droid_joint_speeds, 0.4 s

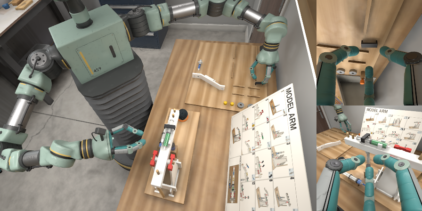R joints 64 49 -62 114 -82 35 -98, 513 -37 240, 27 93 -23, 80 -35 -49, 20, tips 0 -18 146, 15 9 147, -16 9 147. L joints 99 75 -114 61 -90 81 40, 471 629 60, 22 -16 -96, 13 98 -14, 47, tips 0 31 146, 27 -15 147, -27 -16 147. Torso joints 360. Base. Camera 814 -60 799, -55 20 -81, 51 85 -13

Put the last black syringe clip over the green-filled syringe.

[0.00, 0.00, 0.00, 0.00, 0.00, 0.00, 0.00, 0.86, 0.000, 0.000, 0.000, 0.000, 0.000, 0.000, 0.000, 0.000, 0.000, -0.17, -0.06, 0.03, -0.04, 0.12, -0.16, 0.03, 0.67, 0.000, 0.000, 0.000, 0.000, 0.000, 0.000, 0.000, 0.000, 0.000, 0.000, 0.000, 0.000, 0.000]
